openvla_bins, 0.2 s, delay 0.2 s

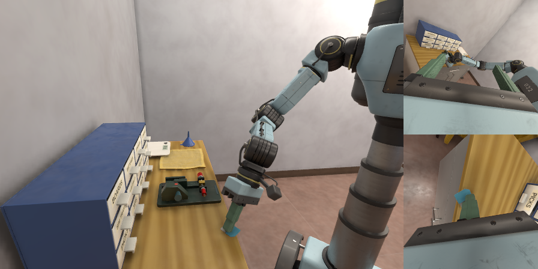R 69 235 507, -40 92 -2, -66 -30 -68, 0. L 460 -80 178, -76 -16 63, 58 -60 55, 110. Camera 1226, 1 -94 -33

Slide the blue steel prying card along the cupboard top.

128 128 128 128 128 128 0 128 128 128 128 128 128 255
